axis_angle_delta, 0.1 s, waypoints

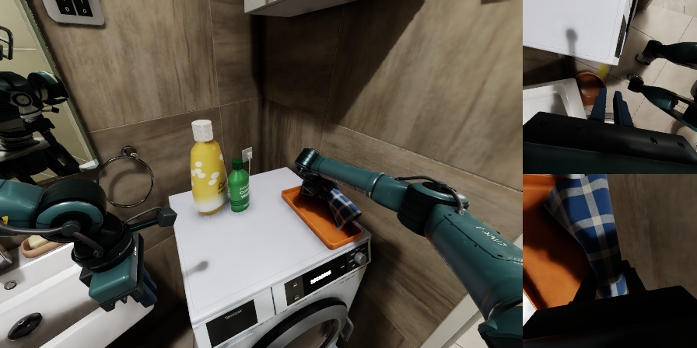R 619 -446 939, 16 -61 -77, 10 -77 63, 43. L 377 102 1000, 3 -14 -99, -99 -14 -1, 14. Base. Camera 115 -27 1371, 82 -26 -51, -30 -95 0

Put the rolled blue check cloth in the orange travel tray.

right position: 0.0 0.0 0.0; rotation: -0.22 0.17 0.96 0.4; gripper: 4.0
left position: 0.0 0.0 0.0; rotation: -0.66 0.74 -0.09 0.4
base: 0.0 0.0 0.0
